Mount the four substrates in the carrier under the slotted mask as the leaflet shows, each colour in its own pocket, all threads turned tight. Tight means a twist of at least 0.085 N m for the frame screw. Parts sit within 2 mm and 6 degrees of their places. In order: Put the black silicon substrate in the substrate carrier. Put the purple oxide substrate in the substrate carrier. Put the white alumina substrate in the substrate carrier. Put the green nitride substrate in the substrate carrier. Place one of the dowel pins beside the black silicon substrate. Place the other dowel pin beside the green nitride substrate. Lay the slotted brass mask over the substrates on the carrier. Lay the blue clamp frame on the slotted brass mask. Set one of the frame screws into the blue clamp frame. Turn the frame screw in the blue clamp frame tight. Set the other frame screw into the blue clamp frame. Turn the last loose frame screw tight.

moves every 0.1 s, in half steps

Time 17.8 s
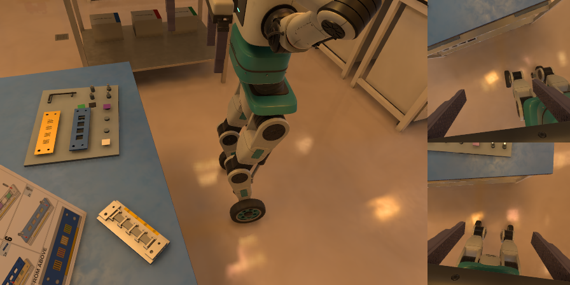C547 R472616495500600500485500599128e471567567 L509610433500600500485500599128e565552384

hold
B500500502
B499500507
B498500513
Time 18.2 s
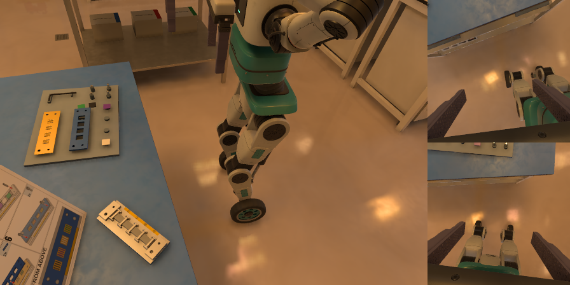C547 R472616494500600500484500599128e471567566 L510610432500600500484500599128e567552384

B498500520
B497500527
B496500533
R502500499 L502500499 B496500539
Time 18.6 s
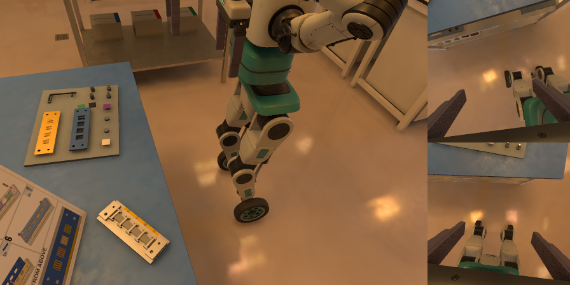C547 R476616486500600500475500597128e468567559 L519610428500600500475500597128e578552384

B496500545
B495500550
R499500498 B494499555
B493499561
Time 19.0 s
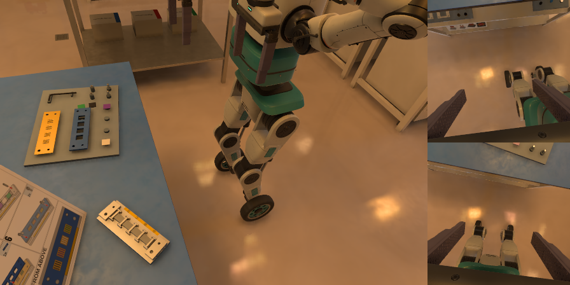C547 R483616472500600500460500592128e463567544 L535611422500600500460500591128e599552388

B493500565
R502500499 L502500499 B492500569
B492499572
B492499575
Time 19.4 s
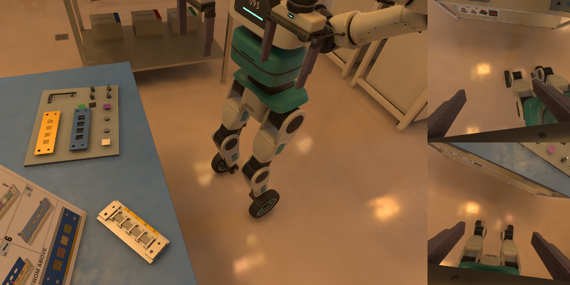C547 R496616456500600500441500581128e461567523 L558611418500600500441500581128e627552399

B492500578
B491500580
B491499581
B491499582
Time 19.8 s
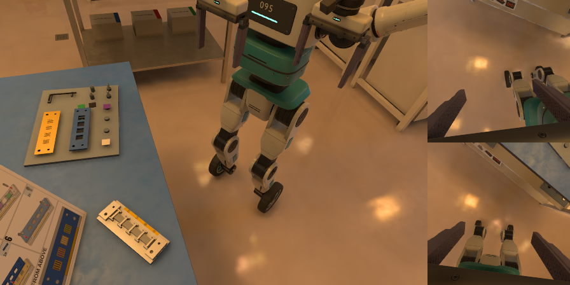C547 R515616441500600500423500563128e465567498 L584611420500600500423500563128e655552419

B491499583
B491499583
B491499582
B491500580
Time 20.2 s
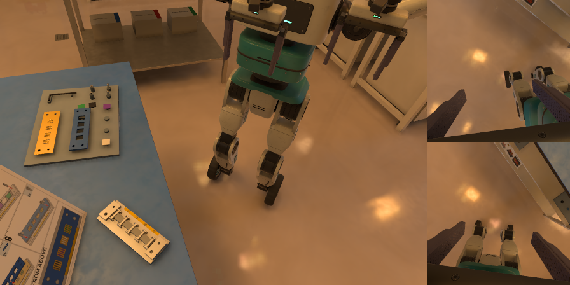C547 R537616432500600500409500542128e474567474 L609611429500600500409500542128e679552446

B492500578
B492499576
B492499574
B492500571
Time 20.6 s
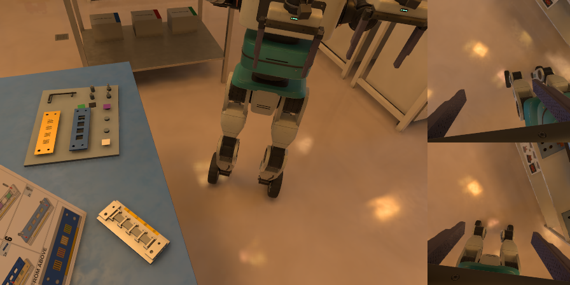C547 R559616429500600500402500519128e488567455 L629610443500600500402500519128e694552476

B493500567
L500500500 B493499562
B494499557
B494500553
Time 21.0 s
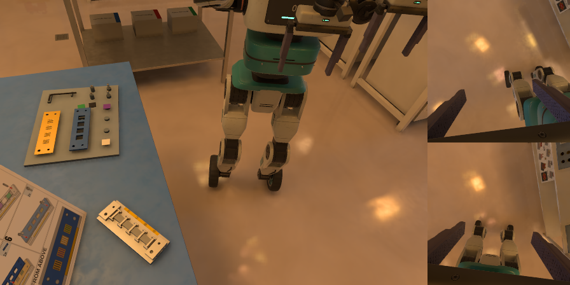C547 R576616430500600500400500501128e503567442 L643610457500600500400500501128e700552502

B495500548
R500500500 B496500542
B496500535
B496500529
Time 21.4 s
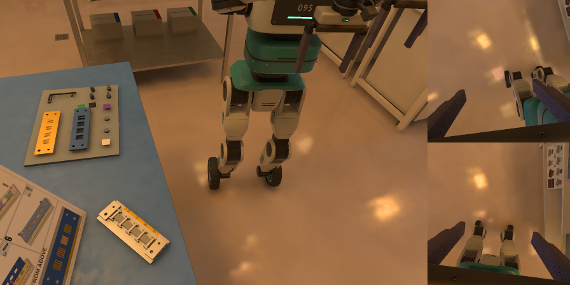C547 R588616432500600500401500488128e514567435 L651610467500600500401500488128e702552521

L499500498 B497500523
B499500517
R499500498 B499500510
B500500503
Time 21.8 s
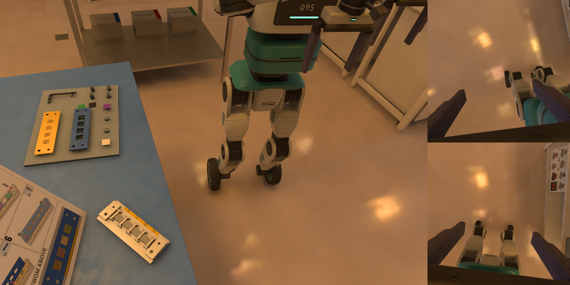C547 R592616433500600500401500484128e519567432 L653611471500600500401500484128e702552528

B506500495
B515500485
B525499475
R498504494 L498502494 B534499466
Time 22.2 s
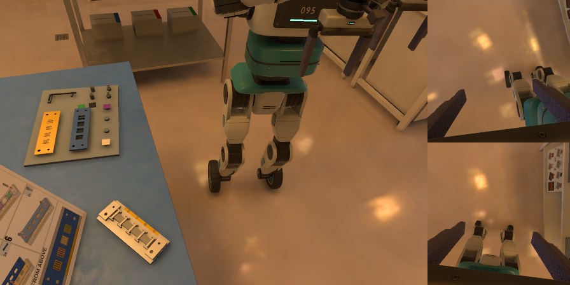C547 R587615425500600500401500490128e516567429 L651610459500600500401500489128e702552517

B543499457
B550498450
R499500498 B556497444
L498500497 B560496439
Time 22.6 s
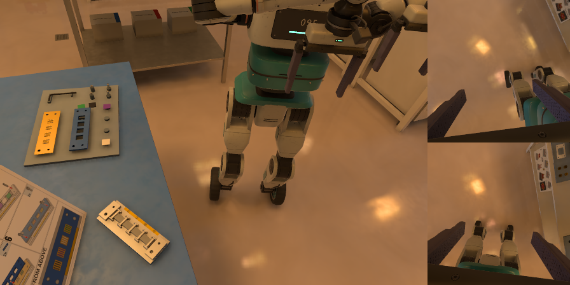C547 R573616402500600500400500506128e504567418 L641611425500600500400500506128e701552477

R497500499 B564496435
B566496434
B566496433
B565496434
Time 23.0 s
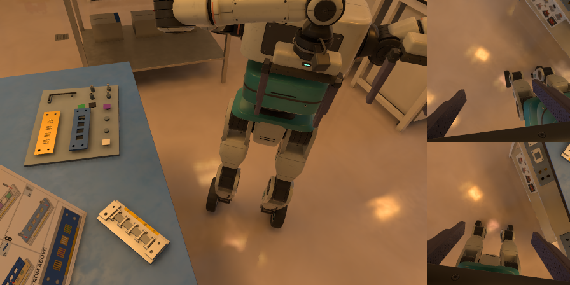C547 R549616376500600500403500526128e485568406 L621611385500600500403500526128e690552423

B563496436
B559496440
B554497446
B547498452
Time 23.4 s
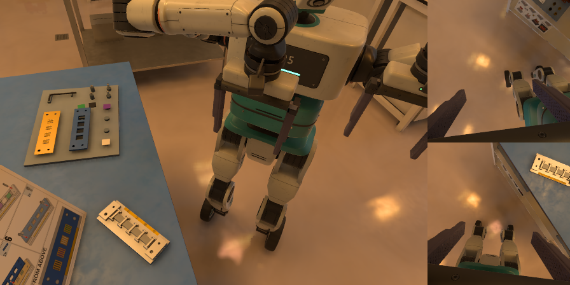C547 R524616358500600500410500543128e466568399 L596611354500600500410500543128e671552378

B540499460
B531499468
B522499477
B512500487
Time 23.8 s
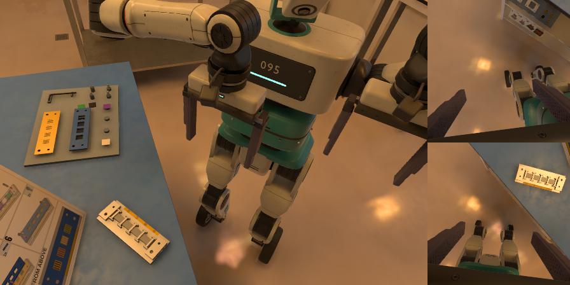C547 R511616351500600500414500551128e455568396 L582611340500600500414500551128e657552354

R504498502 L505498504
hold
hold
hold
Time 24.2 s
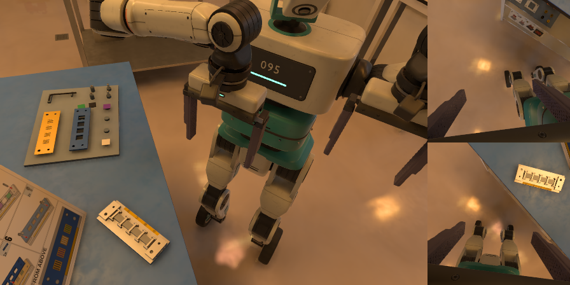C547 R512615351500600500414500551128e455567396 L583610340500600500414500551128e657552353

hold
hold
R500500500
hold
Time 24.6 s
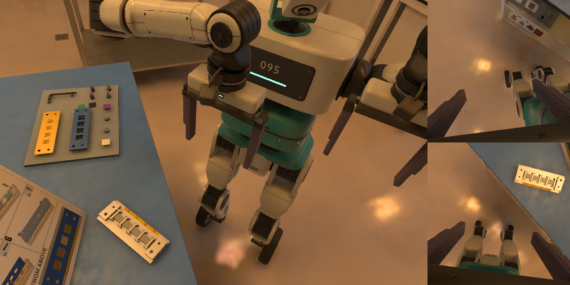C547 R511616351500600500414500551128e455567396 L583610340500600500414500551128e657552353

hold
hold
R486508515500514500500e485490520
R468516531500532500485e466482542
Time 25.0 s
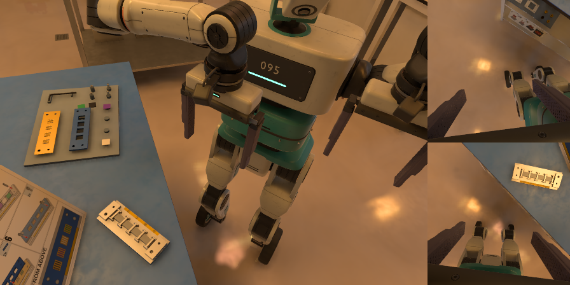C547 R509617353500600500418500558128e453567398 L583610340500600500414500551128e656552353

R449524549500550500500e448490559
R438532562500562500464e439502570
R432536568500568500500e437512579
R431536569502572499460e442516585
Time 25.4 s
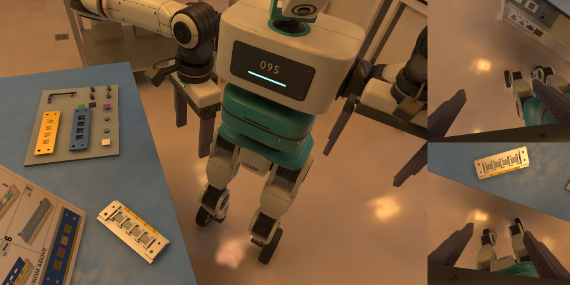C547 R495624367500600499454500589085e441566413 L583610340500600500414500551128e657552353

R429536570502572499476e448518591
R429536570502570499474e453522595
R429536570503570501500e460526597
R431538569501572502482e468530599
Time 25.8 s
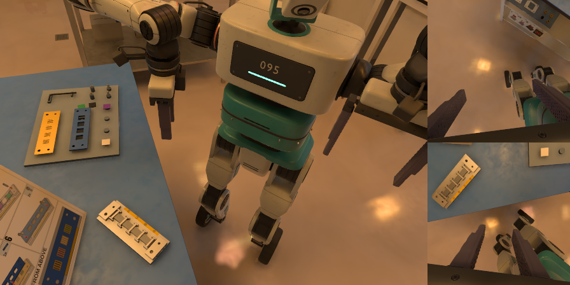C547 R479632382500600500508500600041e430572435 L583610340500600500414500551128e657552353

R431536569501572502500
R429536570503570501500
R428536568503570501500
R428536568501572502500
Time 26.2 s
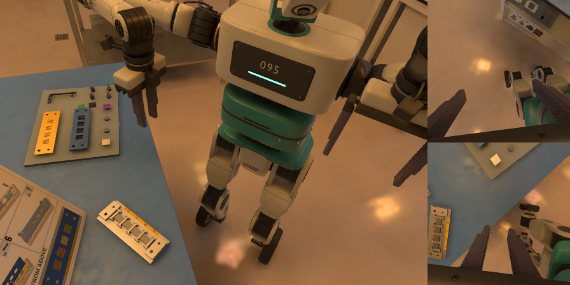C547 R464641397500600500559500581034e426582459 L583610340500600500414500551128e657552353

R431536569501572502500
R431536569501570502500
R429538570501570502500
R429538570501570502500
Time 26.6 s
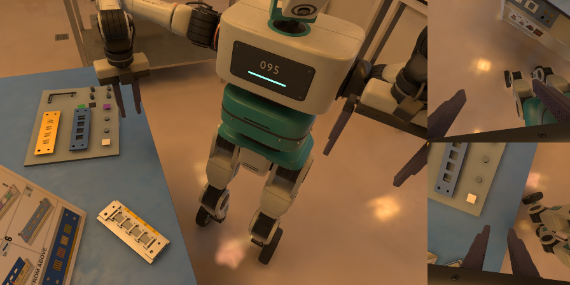C547 R448649413500600500593500538034e431595482 L583610340500600500414500551128e657552353

R428536568501570502500
R428536568501570502500e549546573
R429536570501572502500e551544564
R428536568501572502500e548532552
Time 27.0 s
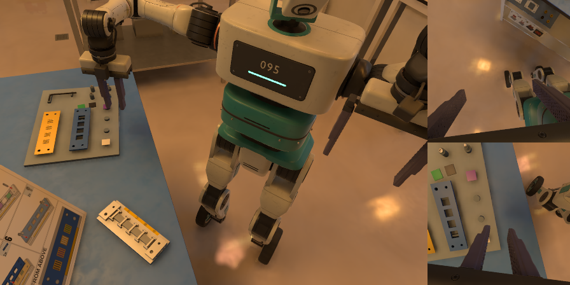C547 R433657428500600500599499483034e442605500 L583610340500600500414500551128e657552353

R428536568501570502500e545526545
R428536568501570502500e540524533
R428536568501570502500
R428536568501570502500
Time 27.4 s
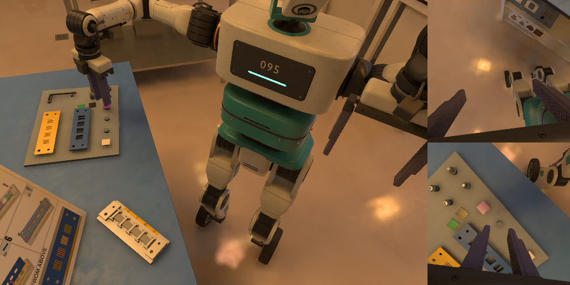C547 R417665444501600500575499434034e451610508 L583610340500600500414500551128e657552353

R428536568501570502500e520508515
R432534563501566502500e513510508
R446526552501554502500e508506504
R459518535499538503500e504502502
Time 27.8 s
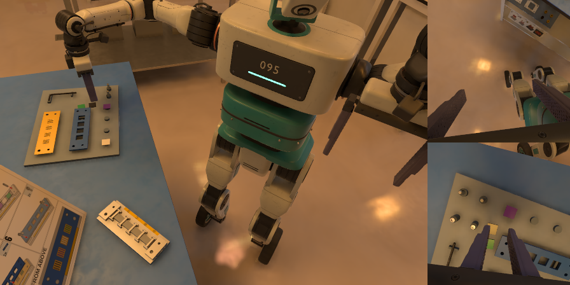C547 R404672457501600500538500408034e455612511 L583610340500600500414500551128e656552353

R476514519499520503500
R493510504
hold
R499500498
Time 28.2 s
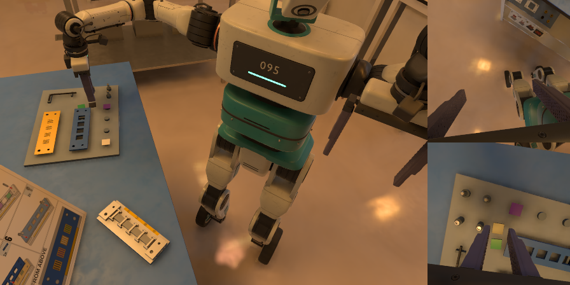C547 R402674458500600500533500406034e455612511 L583610340500600500414500551128e656552353

hold
hold
R506502501500502500500
R509504503500504500500
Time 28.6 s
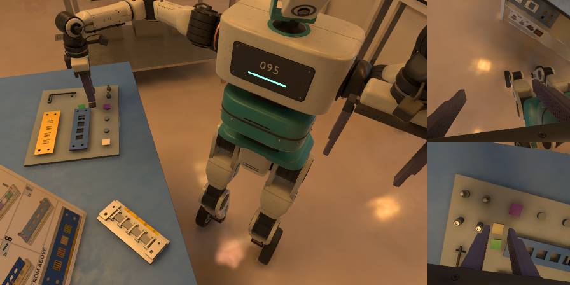C547 R403674458500600500532500405034e455612511 L583610340500600500414500551128e656552353

R507518503
R501532502
R498534501
R500530500e498504497
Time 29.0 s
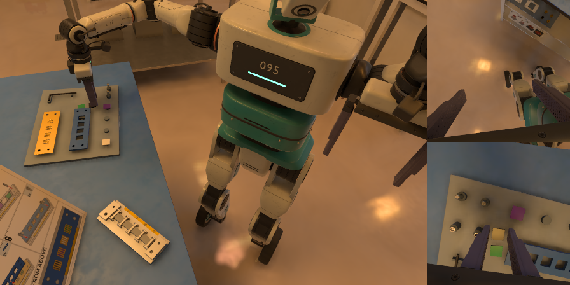C547 R403681459500600500532500405034e456612512 L583610340500600500414500551128e656552353

R502524499e498504497
R500518500e498504497
R500510500
hold
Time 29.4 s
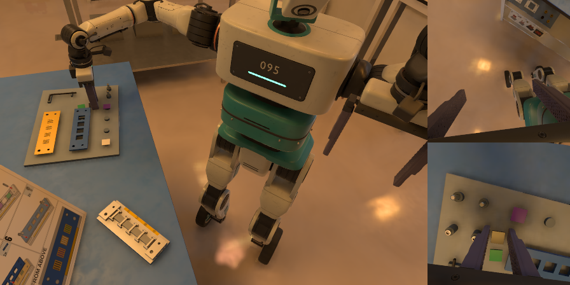C547 R403684459500600500532500405034e456613512 L583610340500600500414500551128e656552353

hold
R500500500502500499485
hold
hold
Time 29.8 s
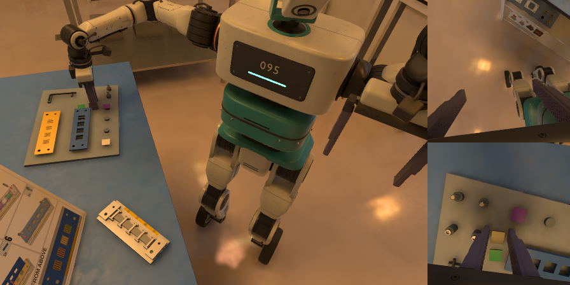C547 R403684458500600501532500405034e456612512 L583610340500600500414500551128e656552353

hold
hold
hold
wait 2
R500478500
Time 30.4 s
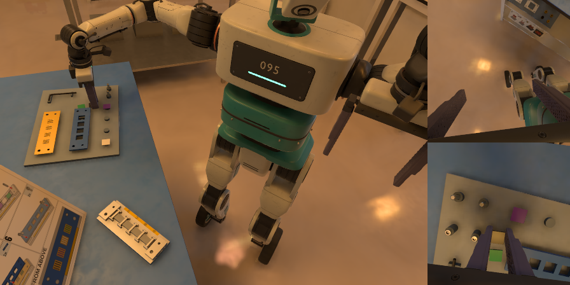C547 R403683459501600501532500405024e456612512 L583610340500600500414500551128e656552353

R503456493498498501500
R516448467500486500500
R532454440500470500500e476494482
R540472420500460500500e465490473
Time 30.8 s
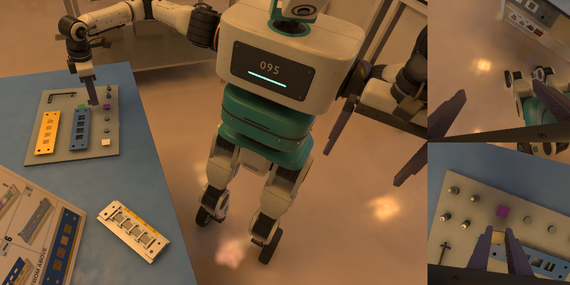C547 R408673449499600500546500411024e454611510 L583610340500600500414500551128e656552353

R546490408500454500500e458484466
R550500406500452500500e453476459
R549500404499454498500e449474450
R549500404499454498500
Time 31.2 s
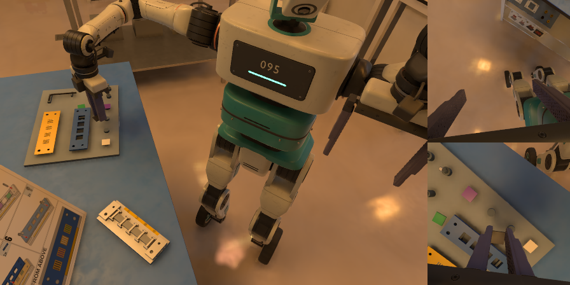C547 R419672428499600501574501433024e443606501 L583610340500600500414500551128e656552353

R547500403497452499500
R550502406499452498500
R549498404499454498500
R549498404497454499500
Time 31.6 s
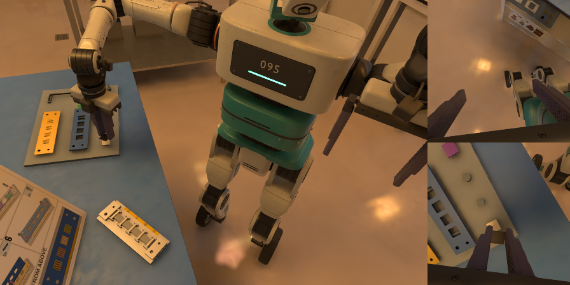C547 R429672407499600501593501464024e431597484 L583610340500600500414500551128e656552353

R550500403497452499500
R549500404499452498500
R547500403499454498500
R549500404497454499500
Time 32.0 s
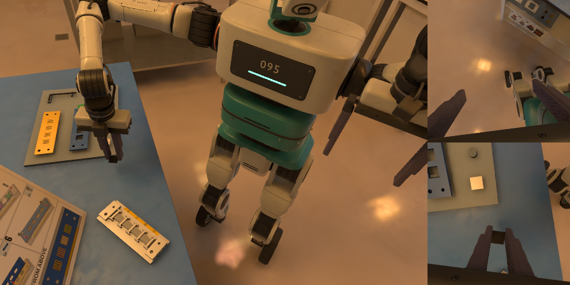C547 R440673386500600501600500500024e425590460 L583610340500600500414500551128e656552353

R549500404497454499500e499478395
R549498404497454499500e507480393
R547498405499452498500e516484395
R549500404499452498500
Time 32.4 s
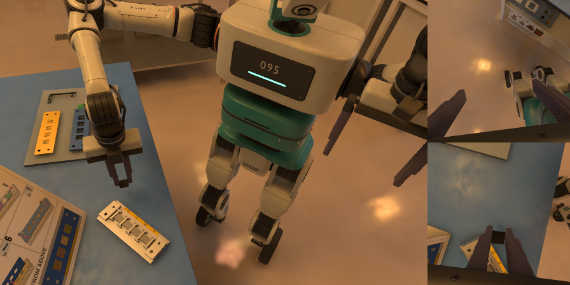C547 R451672365500600501593499536024e426585435 L583610340500600500414500551128e656552353

R549500404497454499500
R549500404497454499500
R547500405497454499500
R546504408497454499500
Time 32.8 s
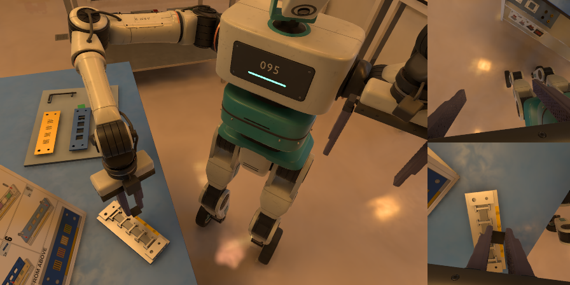C547 R462673343501600500574499567024e434587414 L583610340500600500414500551128e656552353

R544510415498458501500
R531524438498470501500
R517534464497482499500
R504528485497492499500
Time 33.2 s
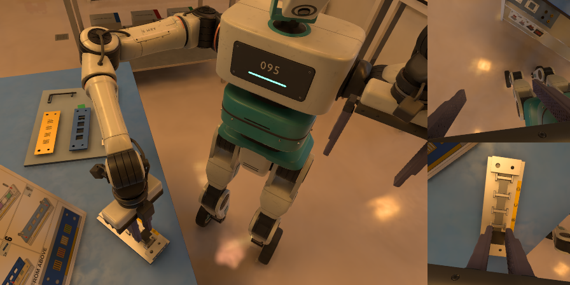C547 R468678332501600500559499581024e442591400 L583610340500600500414500551128e656552353

R499514496
hold
R498502501
hold
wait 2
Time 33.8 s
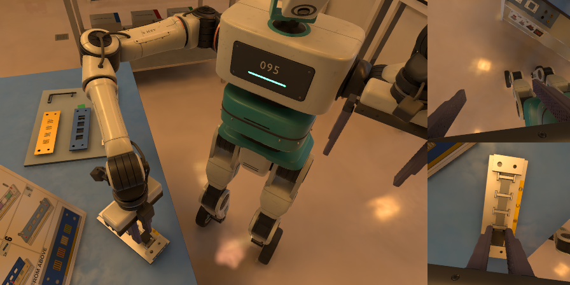C547 R468679332501600500559500581024e442592400 L583610340500600500414500551128e656552353

R500502500501500502500
R500506500
R500508500
R500508500
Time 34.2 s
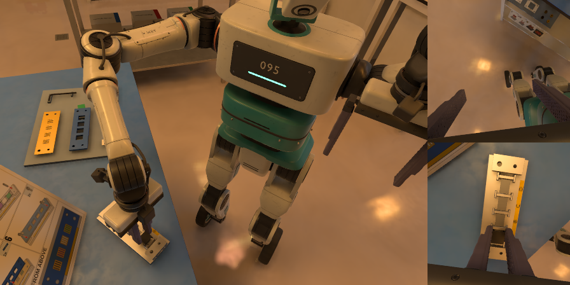C547 R468681332500600500559500581024e443593399 L583610340500600500414500551128e656552353

R500508500
R500506500500500500510
R499502498500500500504
hold
hold
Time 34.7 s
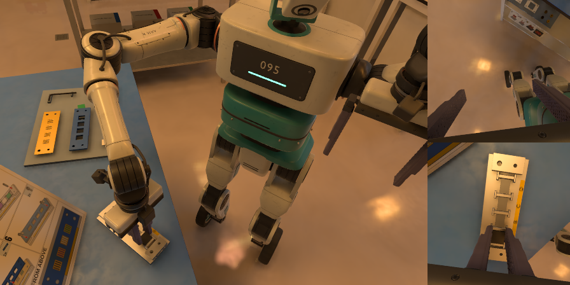C547 R468681332500600500559500581024e443593399 L583610340500600500414500551128e656552353

R500502500
hold
R500502500
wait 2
R508502494500500500505
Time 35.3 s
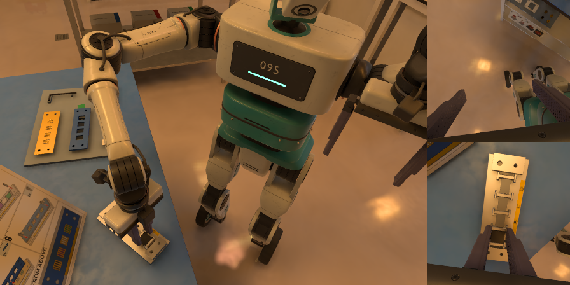C547 R468681332500600500559500581028e443593399 L583610340500600500414500551128e656552353

R513500491
R513500491
hold
hold
R500500500500500500489
